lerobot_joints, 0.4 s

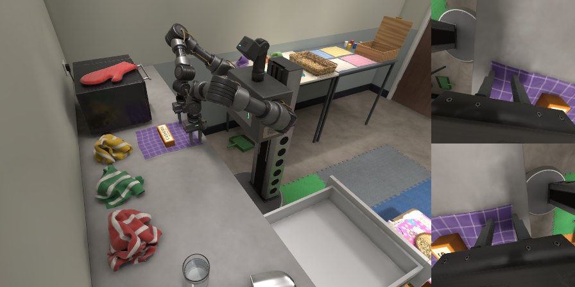R joints 134 20 -124 129 -52 21 -76, 408 -160 928, 0 0 -100, -100 0 0, 39. L joints 125 4 -110 115 -59 25 112, 416 34 928, 0 0 -100, 100 1 0, 36. Torso joints 607. Camera 766 1016 1739, -33 -70 -63, -90 43 0
{"right_j1.pos": 133.5, "right_j2.pos": 19.9, "right_j3.pos": -124.3, "right_j4.pos": 129.3, "right_j5.pos": -51.6, "right_j6.pos": 21.4, "right_j7.pos": -75.8, "right_grip.pos": 36, "left_j1.pos": 125.4, "left_j2.pos": 4.2, "left_j3.pos": -110.4, "left_j4.pos": 115.3, "left_j5.pos": -59.2, "left_j6.pos": 24.7, "left_j7.pos": 111.9, "left_grip.pos": 32, "t1.pos": 606.9}

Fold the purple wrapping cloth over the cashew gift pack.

{"right_j1.pos": 133.2, "right_j2.pos": 19.8, "right_j3.pos": -124.3, "right_j4.pos": 129.4, "right_j5.pos": -51.6, "right_j6.pos": 21.0, "right_j7.pos": -75.7, "right_grip.pos": 33, "left_j1.pos": 125.1, "left_j2.pos": 4.2, "left_j3.pos": -110.5, "left_j4.pos": 115.5, "left_j5.pos": -59.2, "left_j6.pos": 24.3, "left_j7.pos": 112.0, "left_grip.pos": 32, "t1.pos": 606.9}
